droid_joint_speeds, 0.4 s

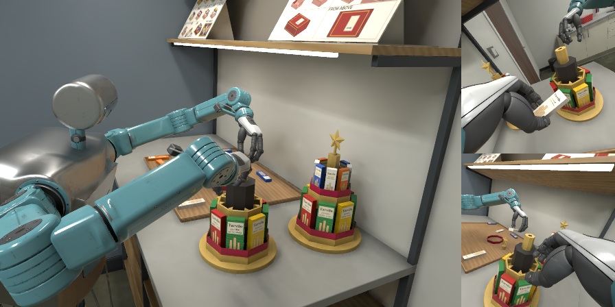R joints 134 60 -95 97 139 -53 -5, 536 -165 251, -12 54 -83, 70 64 32, 34, tips 15 22 125, 22 71 126, 4 72 126. L joints 117 39 -74 74 117 -75 -6, 605 142 211, -16 -28 -95, -64 76 -11, 23, tips 15 -27 124, 21 -64 125, 4 -65 125. Torso joints 159. Base. Camera 511 -876 568, 4 95 -32, 100 -3 3

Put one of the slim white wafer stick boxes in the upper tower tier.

[-0.15, -0.19, 0.39, 0.04, 0.25, 0.12, -0.19, 0.64, 0.000, 0.000, 0.000, 0.000, 0.000, 0.000, 0.000, 0.000, 0.000, 0.17, -0.07, -0.05, 0.46, -0.02, 0.32, 1.25, 0.91, 0.000, 0.000, 0.000, 0.000, 0.000, 0.000, 0.000, 0.000, 0.000, 0.002, 0.000, 0.000, 0.000]
